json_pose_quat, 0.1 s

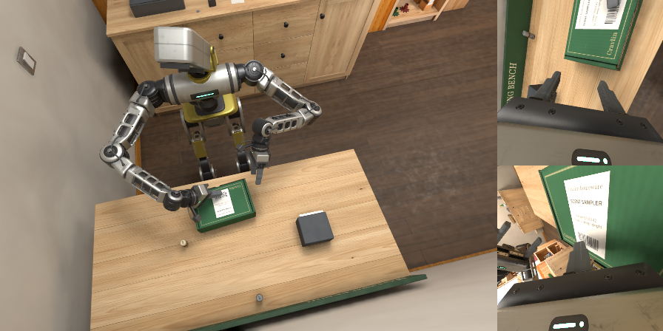R 481 -37 97, -18 75 -64, 14 -62 -77, 0. L 469 129 155, 57 -27 -78, -81 -5 -58, 70. Base. Camera 873 43 1132, -43 6 -90, 23 97 -4
{"right": {"position": [0.481, -0.037, 0.097], "rotation": [0.423, -0.899, -0.101, 0.053], "gripper": 0.000}, "left": {"position": [0.469, 0.129, 0.155], "rotation": [0.116, -0.654, 0.679, -0.313], "gripper": 0.070}, "base": [0.000, 0.000, 0.000]}

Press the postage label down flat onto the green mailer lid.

{"right": {"position": [0.472, -0.048, 0.132], "gripper": 0.040}, "left": {"position": [0.468, 0.129, 0.156], "rotation": [0.117, -0.653, 0.679, -0.313]}}
